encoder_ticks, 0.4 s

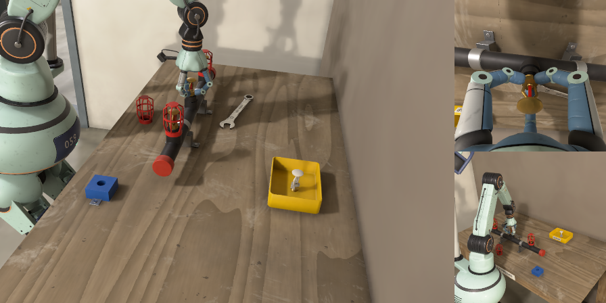R joints -24 21 115 -6 36 -39, 382 180 916, 0 0 -100, 38 92 0, 17, tips 0 -17 131, 14 8 131, -14 9 132. Torso joints 268. Base. Camera 639 -943 1471, -10 83 -55, 99 16 7
1770,2287,3358,1982,2463,1609,17,0,-17,131,14,8,131,-14,9,132,268,0,0,2048

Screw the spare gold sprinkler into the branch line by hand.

1771,2285,3360,1985,2459,2176,3,0,-12,129,7,4,126,-6,3,126,268,0,0,2048
